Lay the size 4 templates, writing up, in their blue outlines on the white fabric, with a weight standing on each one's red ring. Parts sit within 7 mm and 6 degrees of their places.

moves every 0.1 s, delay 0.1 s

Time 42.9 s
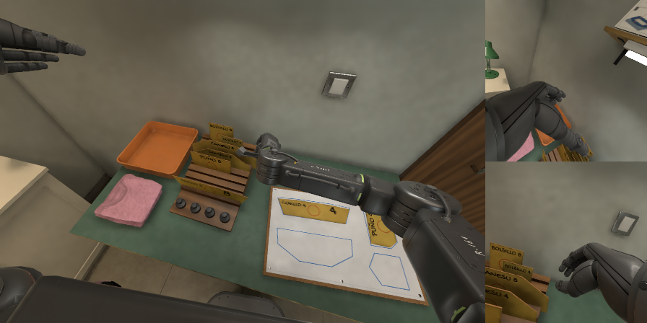C552 R515624362471583547547469583014t513526604i520553605m505553606r491534556l482533550e583589288 L434532330556546569581489442081t513510603i518411604m503411605r489410602l476412586e375531236

B486541500
B484548500
B483550500
B484547500
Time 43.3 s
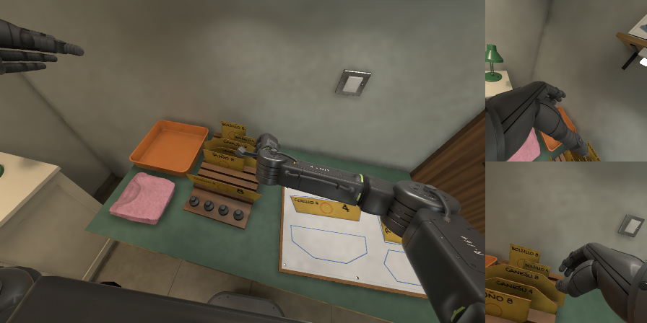C552 R514624362471583547547469583014t513526604i520553605m505553606r491534556l482533550e583589288 L433531330556546569581489442081t513510603i518411604m503411605r489410602l476412586e375531235

B487538500
B492525500
B497511500
hold
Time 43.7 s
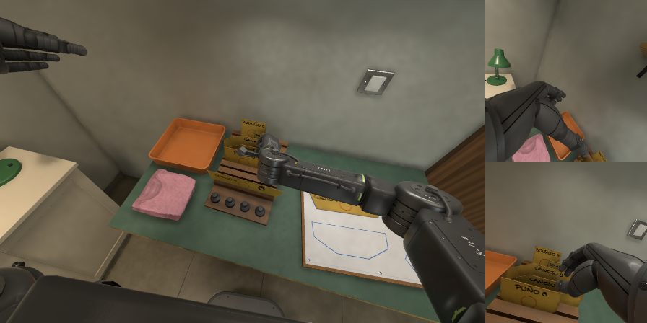C552 R516624363472583548547469582014t513526604i520553605m505553606r491534556l482533550e587589288 L435532330556546569580489442081t513510603i518411604m503411605r489410602l476412586e378531238

hold
hold
hold
hold
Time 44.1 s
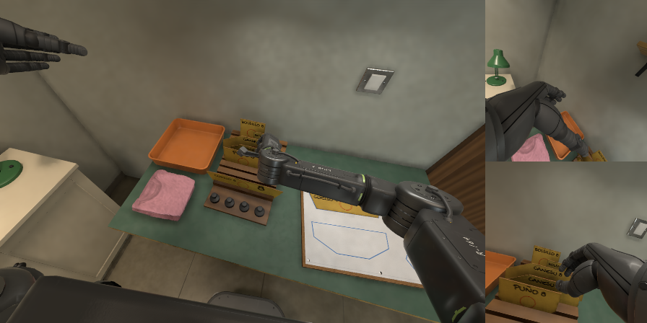C552 R515624362471583547547470583014t513526604i520553605m505553606r491534556l482533550e583588287 L434532330556547569581489442081t513510603i518411604m503411605r489410602l476412586e375531237

hold
hold
hold
hold
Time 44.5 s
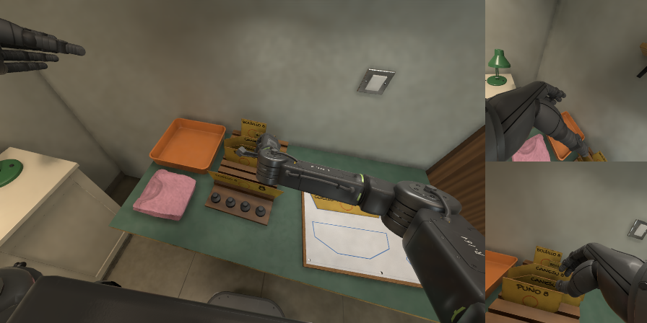C552 R515624362471583548547469583014t513526604i520553605m505553606r491534556l482533550e585589288 L434532330556546569581489442081t513510603i518411604m503411605r489410602l476412586e376531237

hold
hold
hold
R502502505
